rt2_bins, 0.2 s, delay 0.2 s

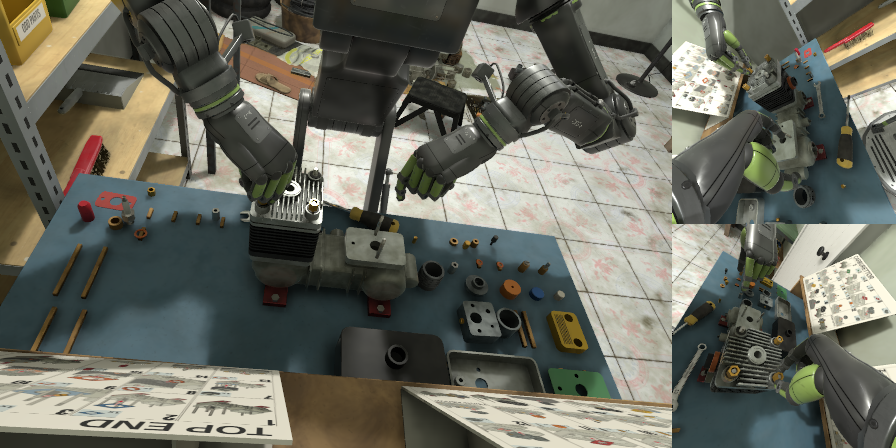R 468 -183 226, 0 -1 -100, 38 93 -1, 0, tips 14 36 124, 19 58 126, 6 44 64, -10 41 57, -22 41 52. L 370 73 182, -1 0 -100, -31 95 0, 39, tips 15 -10 124, 15 -84 125, 7 -43 74, -10 -40 66, -21 -39 60. Base. Camera 891 -154 662, -66 13 -74, -1 98 18

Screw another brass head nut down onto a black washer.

0 128 128 128 129 128 77 254 128 128 128 128 129 128 128 128 128 128 128 128 128 128 128 128 128 128 128 128 128 151 128 128 128 128 128 128 128 128 128 128 128 128 128 128 128 128 128 128
